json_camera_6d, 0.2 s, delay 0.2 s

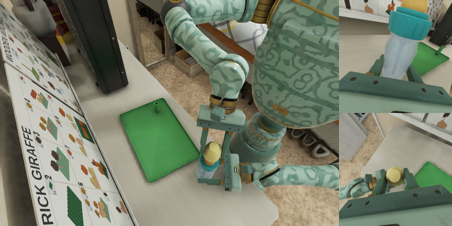R 118 104 522, -11 94 33, -98 -15 11, 45. L 109 196 649, -97 3 24, 12 -81 57, 55. Base. Camera 692, -1 -59 -81
{"right": {"position": [0.118, 0.104, 0.522], "rotation": [-0.154, 0.313, -0.937, -0.982, -0.153, 0.111], "gripper": 0.045}, "left": {"position": [0.109, 0.196, 0.649], "rotation": [-0.208, -0.585, -0.784, 0.115, -0.810, 0.575], "gripper": 0.055}, "base": [0.000, 0.000, 0.000]}

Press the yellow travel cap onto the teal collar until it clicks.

{"right": {"position": [0.119, 0.125, 0.548], "rotation": [-0.156, 0.304, -0.940, -0.982, -0.149, 0.114], "gripper": 0.035}, "left": {"position": [0.109, 0.196, 0.649], "rotation": [-0.207, -0.586, -0.783, 0.116, -0.810, 0.575], "gripper": 0.045}, "base": [0.000, 0.000, 0.000]}
